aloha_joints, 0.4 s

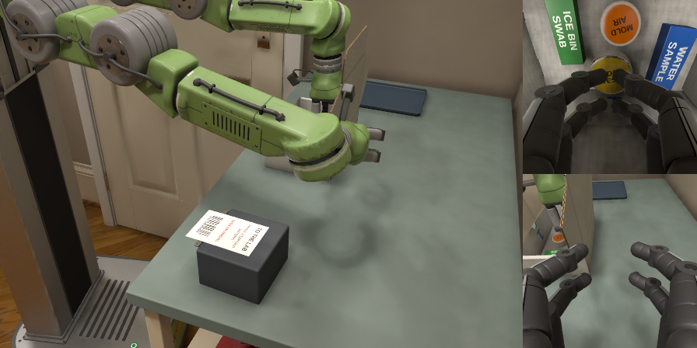R joints 22 43 33 4 101 -112 25, 684 -197 164, 25 87 -42, 96 -27 0, 43, tips 19 -29 147, 18 30 147, -18 29 147, -18 -30 147. L joints -18 33 41 19 33 -106 -55, 650 16 60, 10 -3 -99, 27 96 0, 4, tips 19 10 147, 18 -10 146, -18 -10 147, -18 10 146. Torso joints 747. Base. Camera 621 -980 597, -11 83 -55, 99 13 0
[-0.310, 0.580, 0.709, 0.337, 0.578, -1.842, -0.954, 0.03, 0.019, 0.010, 0.147, 0.018, -0.010, 0.146, -0.018, -0.010, 0.147, -0.018, 0.010, 0.146, 0.384, 0.756, 0.578, 0.073, 1.761, -1.948, 0.435, 0.34, 0.019, -0.029, 0.147, 0.018, 0.030, 0.147, -0.018, 0.029, 0.147, -0.018, -0.030, 0.147, 0.747, 0.000, 0.000, 0.000]

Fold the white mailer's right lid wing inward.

[-0.308, 0.581, 0.707, 0.337, 0.578, -1.839, -0.956, 0.03, 0.019, 0.010, 0.147, 0.018, -0.010, 0.146, -0.018, -0.010, 0.147, -0.018, 0.010, 0.146, 0.384, 0.755, 0.578, 0.074, 1.763, -1.948, 0.432, 0.34, 0.019, -0.030, 0.147, 0.018, 0.030, 0.147, -0.018, 0.030, 0.147, -0.018, -0.030, 0.147, 0.747, 0.000, 0.000, 0.000]
